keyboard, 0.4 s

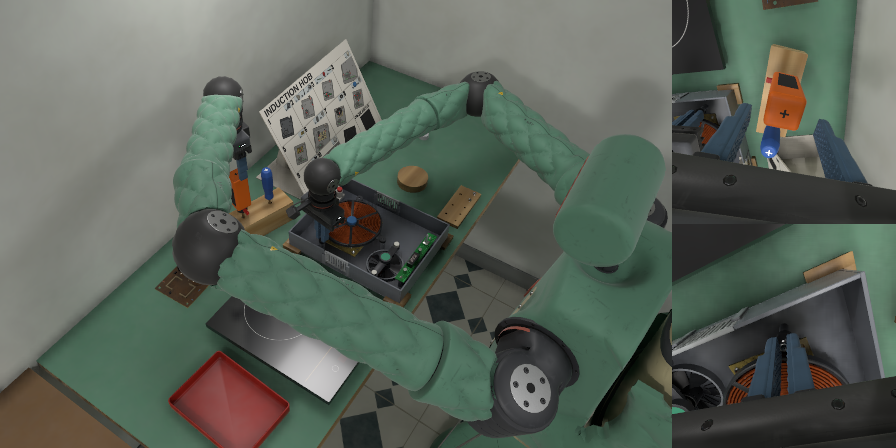R -30 1223 1043, -1 100 -2, -72 0 69, 8. L -242 1036 1102, 0 100 0, -61 0 79, 64. Base. Camera 1289, 0 75 66, 100 0 0

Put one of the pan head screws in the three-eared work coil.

R> f5 s1 x8
